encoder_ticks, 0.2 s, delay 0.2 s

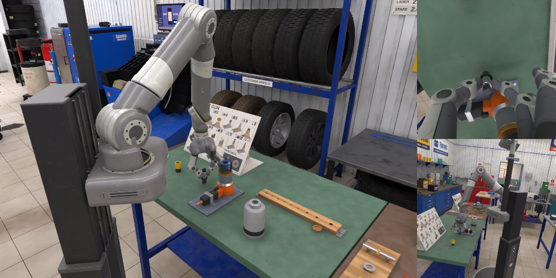R joints -39 44 22 121 -55 25 72, 300 377 76, 3 2 -100, 93 38 3, 14, tips 0 -19 176, 30 99 175, 0 18 178, -30 99 174. Torso joints 919. Base. Camera 229 -784 752, 8 91 -40, 100 -9 -2
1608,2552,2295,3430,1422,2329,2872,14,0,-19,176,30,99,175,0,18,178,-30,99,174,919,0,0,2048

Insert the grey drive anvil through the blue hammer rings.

1616,2544,2304,3432,1428,2339,2860,0,0,-8,171,30,98,176,0,2,171,-30,94,176,919,0,0,2048
